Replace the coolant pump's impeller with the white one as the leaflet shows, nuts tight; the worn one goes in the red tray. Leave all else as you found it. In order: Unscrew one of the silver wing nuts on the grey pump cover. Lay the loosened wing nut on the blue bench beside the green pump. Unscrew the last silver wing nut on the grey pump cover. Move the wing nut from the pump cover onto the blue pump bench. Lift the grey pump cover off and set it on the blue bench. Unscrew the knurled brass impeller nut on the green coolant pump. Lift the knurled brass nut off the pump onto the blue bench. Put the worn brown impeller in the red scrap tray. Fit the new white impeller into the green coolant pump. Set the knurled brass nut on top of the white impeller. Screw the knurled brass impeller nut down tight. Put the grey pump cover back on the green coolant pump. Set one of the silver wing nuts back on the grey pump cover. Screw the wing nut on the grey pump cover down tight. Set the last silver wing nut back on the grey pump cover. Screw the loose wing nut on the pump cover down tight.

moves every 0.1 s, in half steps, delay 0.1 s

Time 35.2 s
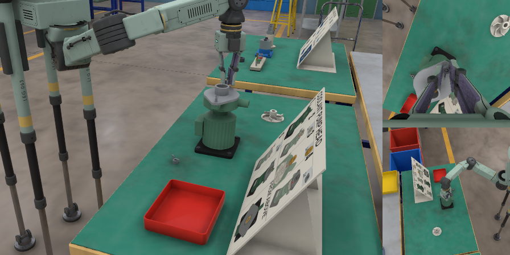C526 R531593529500600500595500532015e450554496

R500500500500476500500
hold
hold
R500480500
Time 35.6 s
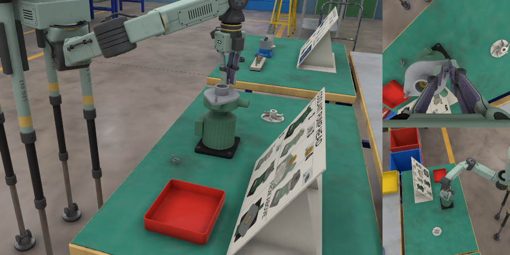C526 R531593529500600500582500558015e450555496

R504460505500504500500
R518452524500526500500
R534464547500552500500
R541500559500576500500
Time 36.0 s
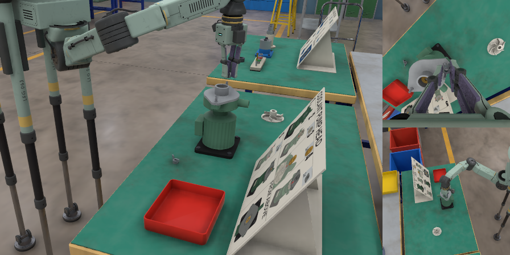C526 R532586531500600500586500551015e452552499

R540538558499590498500
R535564549499594498500
R530572540500594500500
R525578534502596499500
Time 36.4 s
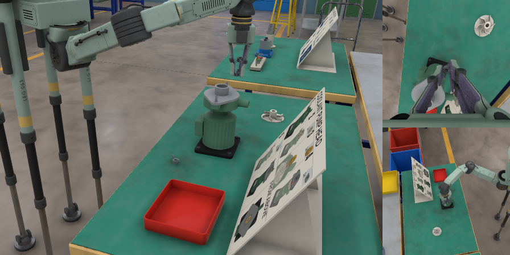C526 R541592543500600499600500493015e460551508

R521582529500596497500
R518584524500594497500
R514584520502594499500
R510588515502596499500
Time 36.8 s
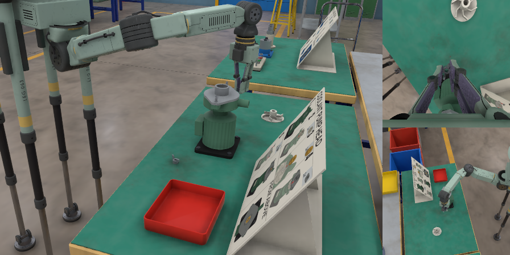C526 R546609549500600499572500430015e465556510

R509588511500594500500
R506588508500584500500
R504586505500570500500
R501574504499544498500
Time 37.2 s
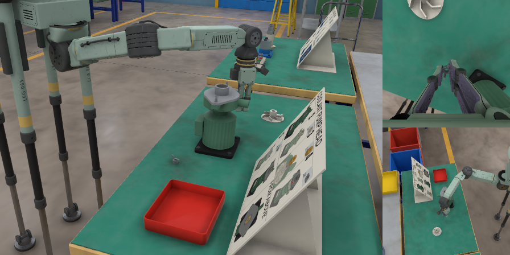C526 R548628552499600500513500401015e468562511

R501552502499518498500
R500532500
R500518500
hold
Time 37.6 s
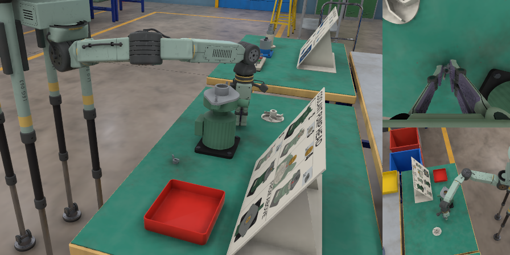C526 R548640552500600499493499400015e469567510

hold
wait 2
R500500500500500500528
hold
hold
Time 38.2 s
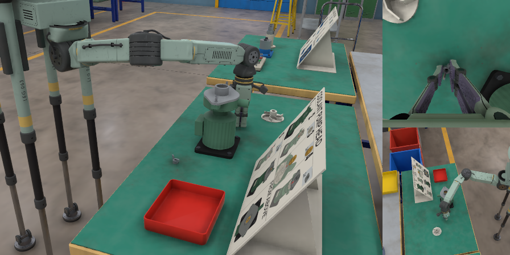C526 R548641552500600499493499400015e469567510

hold
hold
hold
hold
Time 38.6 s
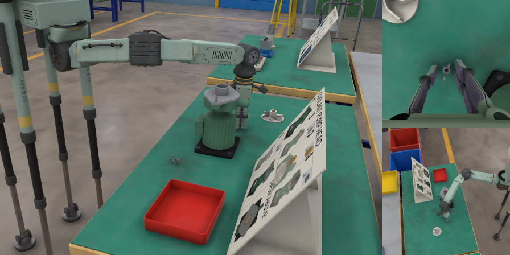C526 R548641552500600499493499400043e469567510

hold
R500478500500500500521
R500454500500500497500
R502424499500502484500
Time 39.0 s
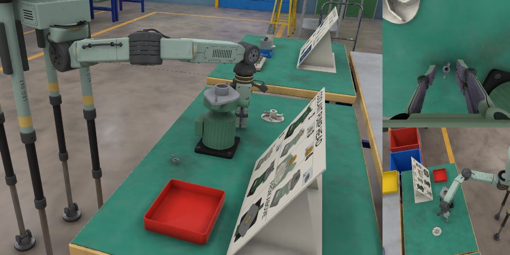C526 R548638552500600499493499400047e469567510

R500406497496504470500
R501404494494506458500e441444458
R501410494493508448500e437472446
R501420492495508447500e440502441
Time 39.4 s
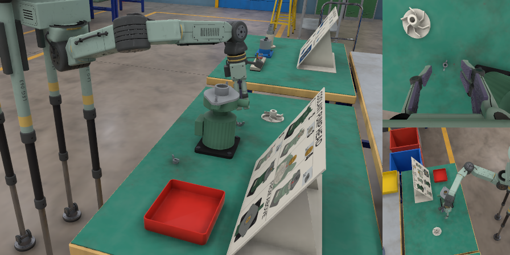C526 R548619551524597496489498401064e460555505

R498418488495508444500e441508445
R494410487495508447500e445512449
R491396479496510451500e449510457
R483388467497512468500e453490472
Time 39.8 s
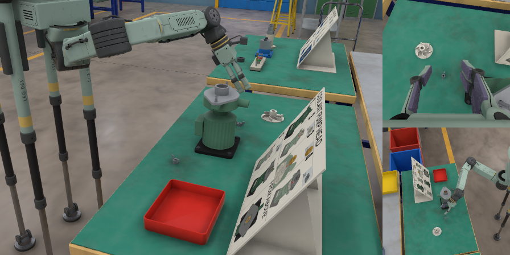C526 R547601549559580489483499401064e448556494

R476390455498512486500e465494480
R463400440499512496500e459492479
R453422422500514500500e445488475
R442456408501514502500e428496466
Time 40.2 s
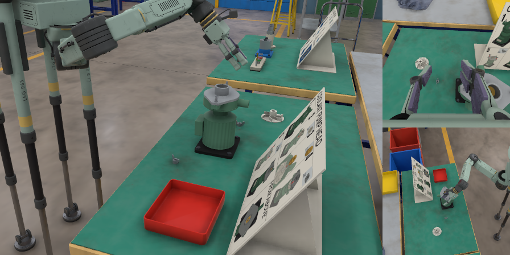C526 R540578538566573483474500403064e438555488

R437490402500514503500e420514460
R439526402498512501500
R449550417500510500500
R467560444
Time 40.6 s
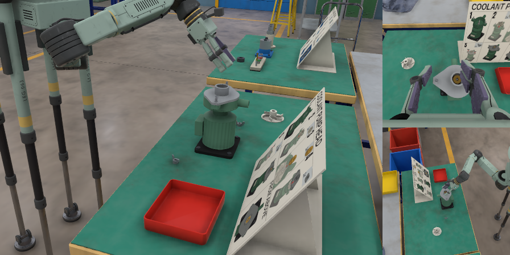C526 R528578519565573477466500406064e422557480

R481560471
R495550491500500503500
R497542497
R499530498
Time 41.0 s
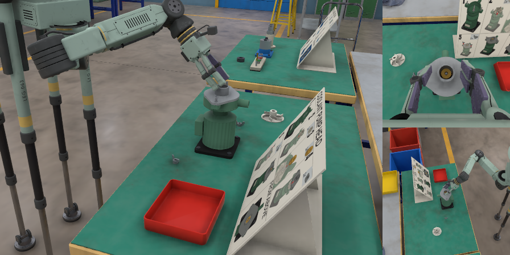C526 R524589514564573476464500407064e414564476

R500518500500500500466
hold
hold
hold
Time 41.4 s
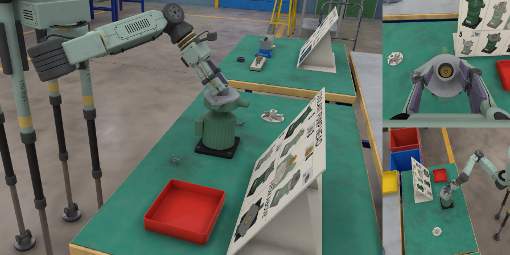C526 R524593514564573476464500407054e414566476

hold
hold
hold
hold
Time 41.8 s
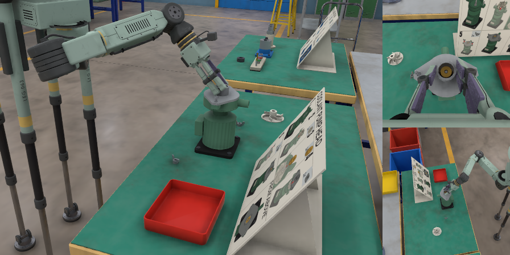C526 R524593514564573476464500407043e414566476

hold
hold
R500482500
R500460500
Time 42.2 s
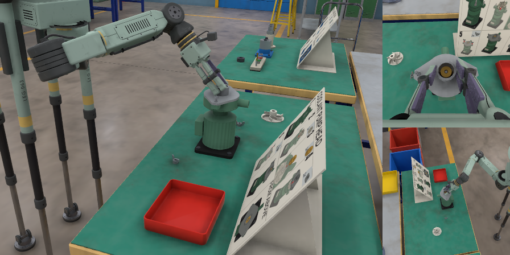C526 R524592514563574476465500406043e414566476

R498438504
R496428517
R488430557500494500500
R481442599500490500500
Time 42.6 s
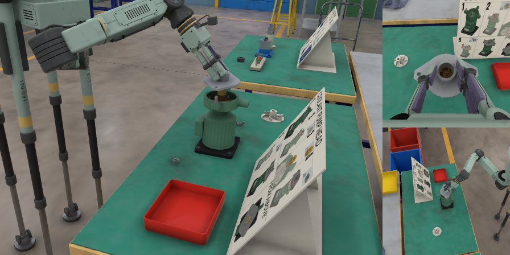C526 R523580516563574476465500406043e415560477

R477462623499486498500
R475478630499484498500
R476504627500482500500e560488525
R476528621500482500500e576518523
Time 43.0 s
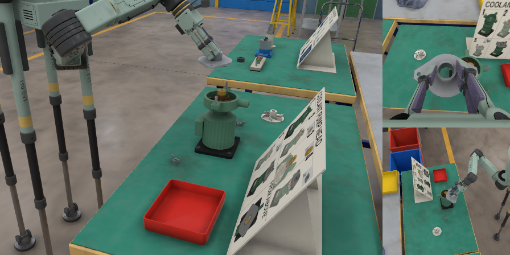C526 R519573542566573483475500403043e423551483

R481564602500484500500e568536513
R484594578501484502500e545536507
R489618553503482500500e525550495
R493626529500482500500e511562485
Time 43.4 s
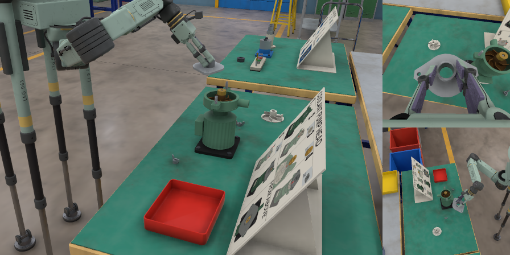C526 R515588562567573491486500401043e436556486

R494632515501482502500
R496632508501484502500
R498626504500486500500
R498616501500490500500
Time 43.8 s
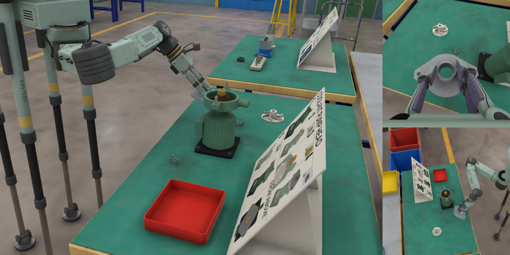C526 R515616565568573499498500400043e438570483

R497594500500494500500
R499564498
R499536498
R499520498
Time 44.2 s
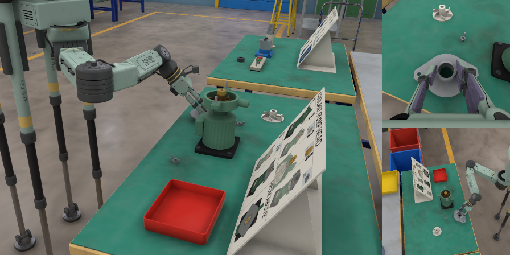C526 R515634565568573501502500400043e438582481

hold
hold
R500502500500500500521
hold
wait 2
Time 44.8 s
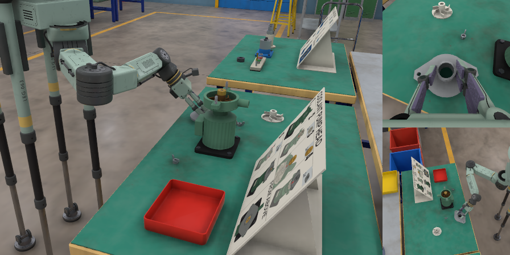C526 R515635565568573502502500400043e437584481

hold
hold
hold
hold
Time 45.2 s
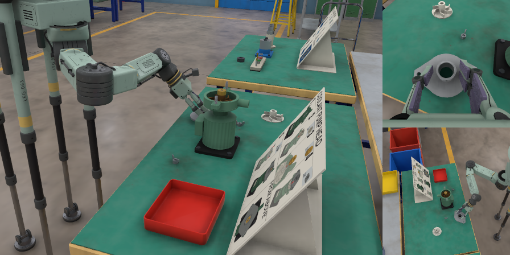C526 R515635565568573502502500400062e438584481

hold
hold
R500478500
R500454497501502502470e496468498
R500424497508512501500e496458498
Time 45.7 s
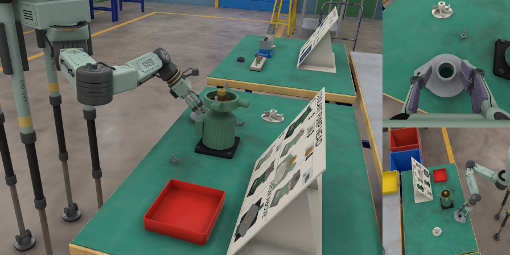C526 R515634565568573502502500400064e437583481

R502404496518524500500e498464501
R504394489534544500500e504474507
R506394482545564501500
R508398475551572499500
